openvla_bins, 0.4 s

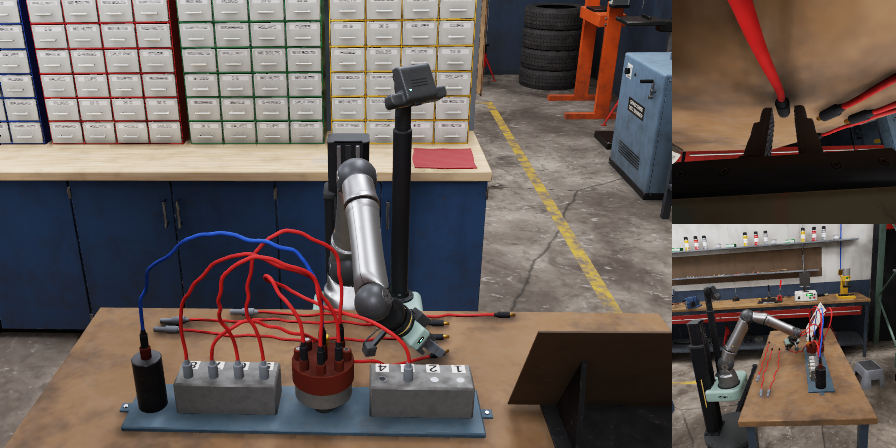R 220 276 1571, 64 52 56, -43 -36 83, 21. Base. Camera 917, -2 -91 -41

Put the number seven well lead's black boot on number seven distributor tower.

129 135 131 128 128 127 50 128 128 128
